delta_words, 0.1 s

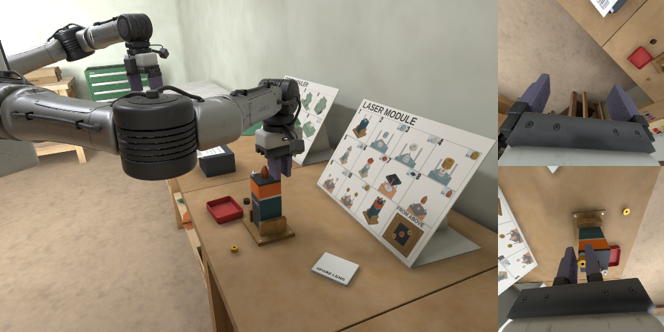R 53 317 681, 1 100 0, -90 0 -44, 16. L -324 165 998, 0 100 0, 77 0 -63, 94. Base. Camera 495, -2 40 91, 100 6 0

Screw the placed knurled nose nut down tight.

R left 5 near 1 cw 19 open 10 L right 0 B500500500
